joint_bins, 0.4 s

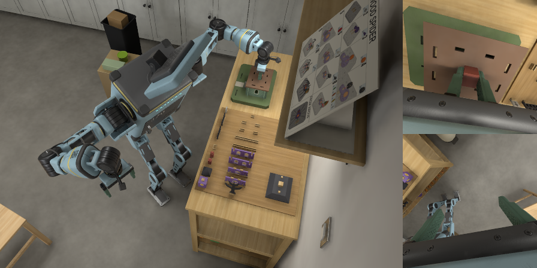R joints 170 77 -113 111 -66 115 -144, 356 -431 386, 0 0 -100, 0 -100 0, 110. L joints 120 117 -98 108 86 -90 21, 228 637 139, 0 0 -100, 49 -87 0, 26. Torso joints 437. Base. Camera 1019 -601 1634, -41 38 -83, 69 72 -1

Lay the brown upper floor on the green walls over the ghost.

128 128 128 128 128 128 128 255 127 128 125 128 127 132 128 0 128 128 128 128
